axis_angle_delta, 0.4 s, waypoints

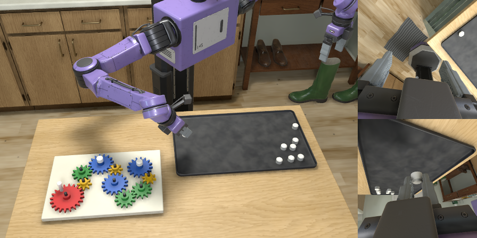R 400 -382 984, 5 56 -82, -100 8 0, 21. L 556 211 1125, 0 0 -100, 0 -100 0, 94. Base. Camera 1094 -1007 1912, -55 48 -68, 66 75 -1

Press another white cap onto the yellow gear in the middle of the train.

right position: -5.3 -16.5 -0.2; rotation: -0.67 0.65 0.35 0.6; gripper: 0.0
base: 0.0 0.0 0.0
